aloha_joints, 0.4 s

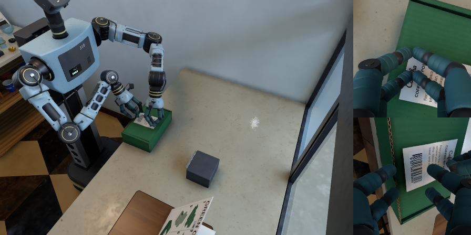R joints 38 13 -66 123 13 -112 70, 400 3 108, 51 2 -86, 86 2 51, 38, tips 19 -28 131, 19 27 131, -19 27 131, -19 -27 131. L joints 71 29 -80 92 80 -64 76, 512 -5 100, 13 -45 -88, -96 -28 0, 0, tips 19 7 130, 19 -6 131, -19 -6 130, -19 7 130. Torso joints 746. Base. Camera 986 -688 1024, -31 61 -73, 89 46 0
[1.241, 0.513, -1.394, 1.605, 1.397, -1.117, 1.327, 0.00, 0.019, 0.007, 0.130, 0.019, -0.006, 0.131, -0.019, -0.006, 0.130, -0.019, 0.007, 0.130, 0.660, 0.231, -1.147, 2.140, 0.228, -1.952, 1.224, 0.34, 0.019, -0.028, 0.131, 0.019, 0.027, 0.131, -0.019, 0.027, 0.131, -0.019, -0.027, 0.131, 0.746, 0.000, 0.000, 0.000]

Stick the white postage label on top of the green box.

[1.334, 0.433, -1.436, 1.550, 1.421, -1.297, 1.283, 0.17, 0.019, 0.019, 0.131, 0.019, -0.019, 0.132, -0.019, -0.015, 0.131, -0.019, 0.015, 0.131, 0.692, 0.462, -0.986, 2.347, 0.424, -1.984, 1.181, 0.89, 0.019, -0.059, 0.131, 0.019, 0.058, 0.131, -0.019, 0.058, 0.131, -0.019, -0.058, 0.131, 0.746, 0.000, 0.000, 0.000]
